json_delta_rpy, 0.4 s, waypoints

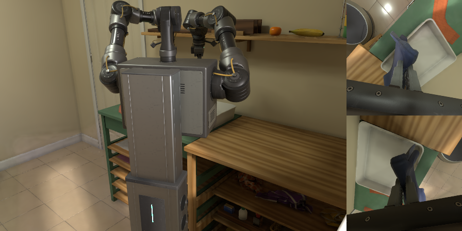R 594 25 387, 13 2 -99, -97 -20 -13, 8. L 558 192 386, 13 2 -99, 97 20 14, 8. Base. Camera -1038 -431 704, 88 34 -34, 35 -94 -4

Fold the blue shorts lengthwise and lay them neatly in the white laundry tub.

{"right": {"position": {"x": -0.6, "y": 0.7, "z": 0.8}, "rotation": {"roll": 0.0, "pitch": -0.1, "yaw": 0.1}, "grip": 0.04}, "left": {"position": {"x": -0.7, "y": 0.7, "z": 0.7}, "rotation": {"roll": 0.1, "pitch": -0.1, "yaw": 0.1}, "grip": 0.05}, "base": {"forward": 0.0, "left": 0.0, "turn_left": 14.3}}
